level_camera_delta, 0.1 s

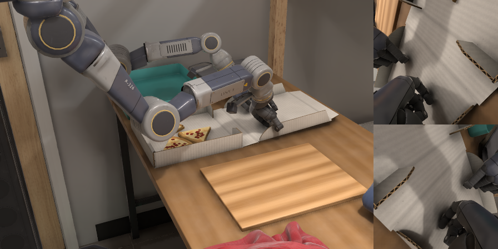R 232 600 1116, 58 81 -7, -31 30 90, 33, tips 19 13 109, 15 79 110, 7 43 74, -10 40 66, -21 39 59. L 164 601 1301, 39 81 43, -36 -30 88, 34, tips 17 -12 110, 16 -78 110, 6 -44 75, -10 -40 66, -22 -39 59. Base. Camera 621, -2 46 89, 100 5 0

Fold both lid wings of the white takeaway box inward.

R498509509495498501490t497509500i501493499m500500498r500500497l500500498 L503511492503502504494t498492499i501503499m500500498r500500499l501500500 B500500500
